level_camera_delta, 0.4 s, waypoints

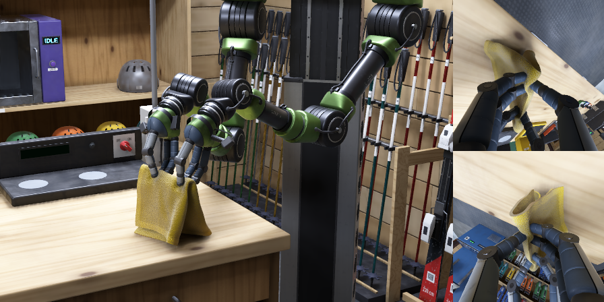R -159 511 1697, -11 89 -45, 62 41 67, 3, tips 0 -10 145, 12 10 146, -12 8 147. L -96 513 1641, -34 91 -24, -48 -38 -79, 3, tips 0 10 145, 12 -11 146, -12 -9 147. Camera 1561, 0 26 97, 100 0 0

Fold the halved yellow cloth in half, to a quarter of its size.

R494474490482499512497t500523487i500481491m500477489 L496474488484499511497t500476486i500519491m500522490
